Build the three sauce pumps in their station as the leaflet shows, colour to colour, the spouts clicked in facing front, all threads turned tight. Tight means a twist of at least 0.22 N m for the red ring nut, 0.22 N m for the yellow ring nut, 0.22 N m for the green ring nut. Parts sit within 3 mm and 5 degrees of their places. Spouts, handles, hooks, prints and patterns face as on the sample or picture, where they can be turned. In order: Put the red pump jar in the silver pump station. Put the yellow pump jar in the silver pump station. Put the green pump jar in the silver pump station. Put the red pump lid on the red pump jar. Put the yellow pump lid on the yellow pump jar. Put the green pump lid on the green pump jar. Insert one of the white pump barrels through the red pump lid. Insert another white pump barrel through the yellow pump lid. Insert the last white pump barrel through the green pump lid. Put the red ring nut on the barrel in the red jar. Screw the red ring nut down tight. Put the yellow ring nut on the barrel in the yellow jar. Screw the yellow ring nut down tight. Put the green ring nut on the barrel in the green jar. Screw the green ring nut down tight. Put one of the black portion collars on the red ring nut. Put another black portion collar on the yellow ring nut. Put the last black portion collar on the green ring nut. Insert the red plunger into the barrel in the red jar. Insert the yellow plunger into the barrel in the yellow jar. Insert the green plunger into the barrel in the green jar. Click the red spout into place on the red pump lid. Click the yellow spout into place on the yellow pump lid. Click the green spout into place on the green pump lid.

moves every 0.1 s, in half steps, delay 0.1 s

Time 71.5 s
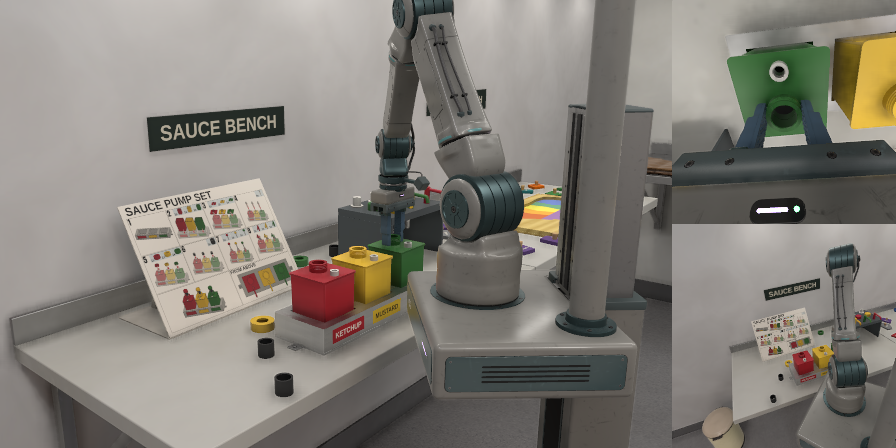C514 R533602622500600500433500426037e541474567

hold
hold
hold
R500498498
R500482498
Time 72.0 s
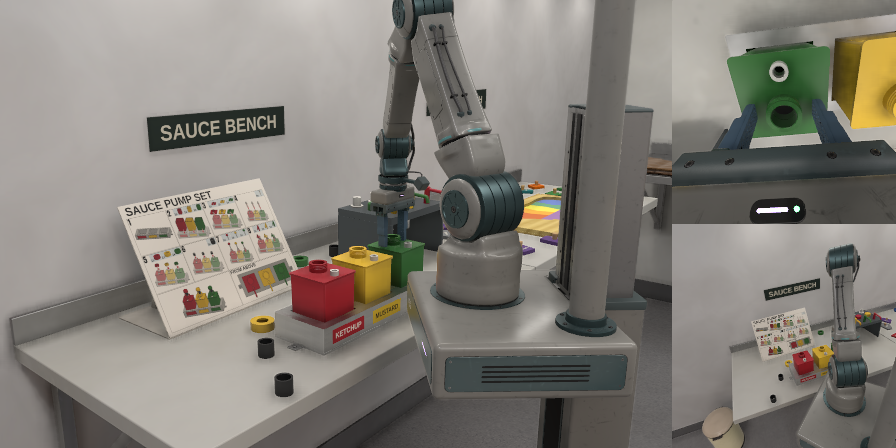C514 R533602622500600500433500426062e541474567

R500462500
R500436502
R500420500
R500420498
R500430498
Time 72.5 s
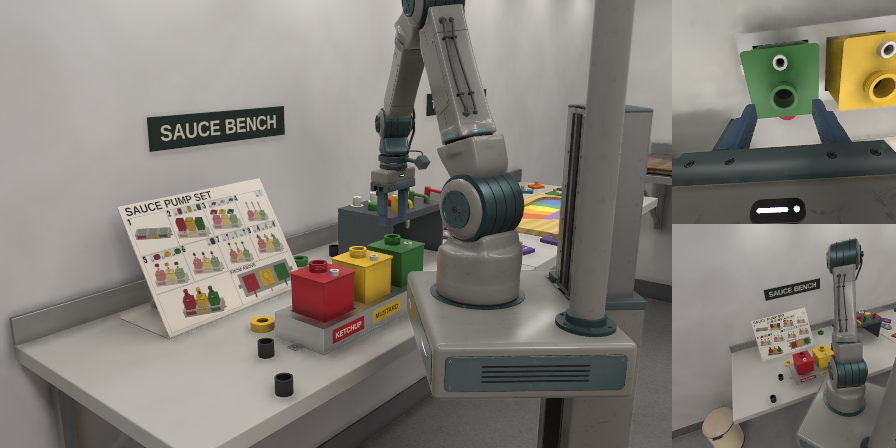C514 R533588622500600500433500426062e545470559

R500446500
R500460502
R500480500
R500494500
hold
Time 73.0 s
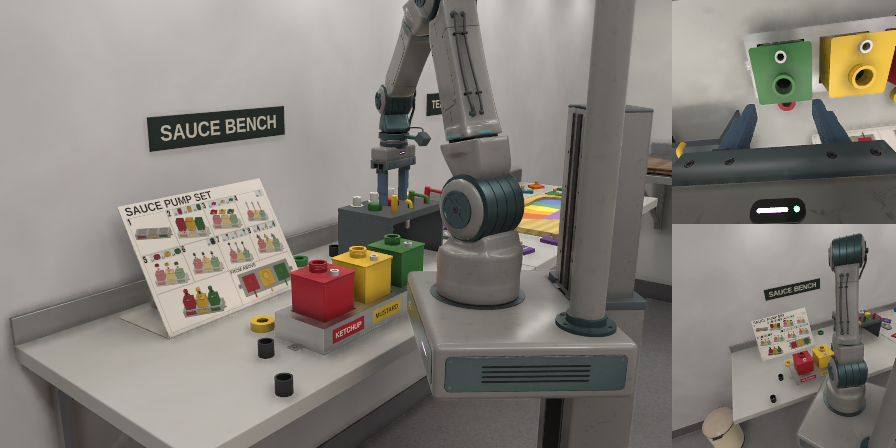C514 R533577621500600500433500426062e549467552

hold
B500500503
B500500509
B500500520
B500500532
B500500543
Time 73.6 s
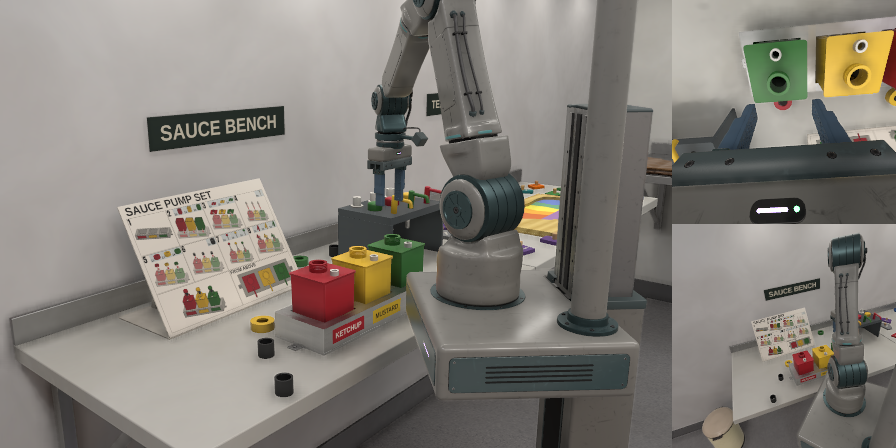C514 R528577619500600500436500423062e547467550

R498500498 B500500552
B500500560
B500500567
B500500573
B500500578
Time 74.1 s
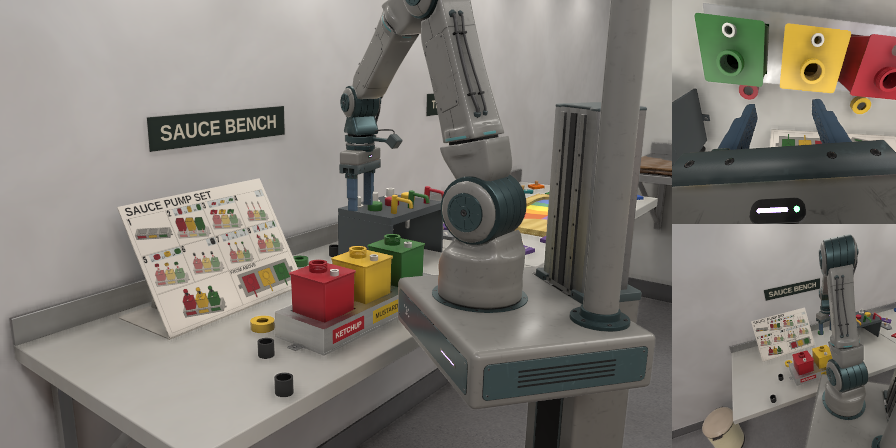C514 R511577608500600500452500412062e544467545

B500500582
R498500500 B500500584
B500500585
R500500500500498500500 B500500584
B500500582
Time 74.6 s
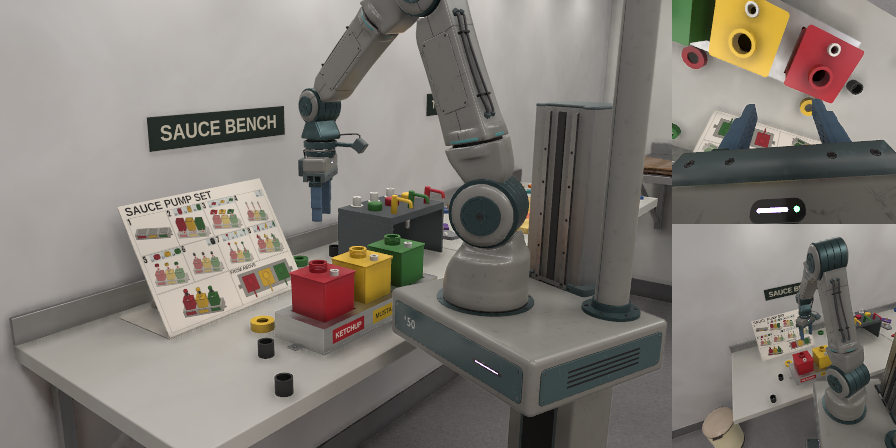C514 R490577585500600500480500402062e539467534

B500500579
B500500574
B500500568
B500500560
B499500551
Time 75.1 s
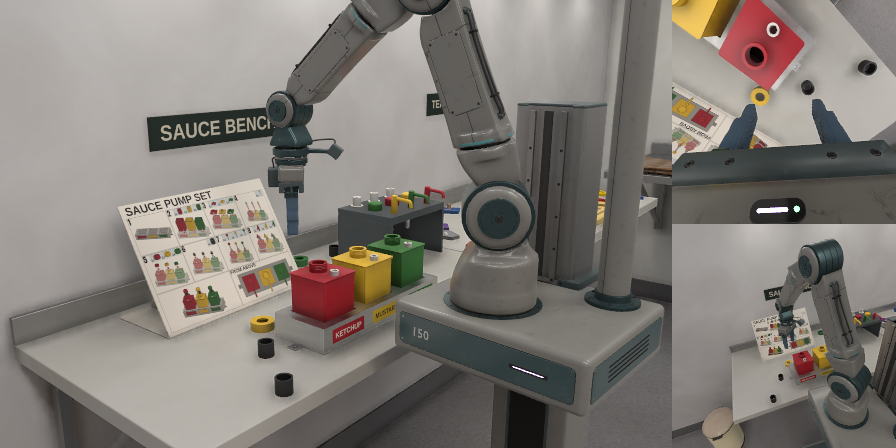C514 R477577560500600500507500400062e538467524

B499500542
B500500532
R500500502500502500500 B501500521
B500500510
B496500502
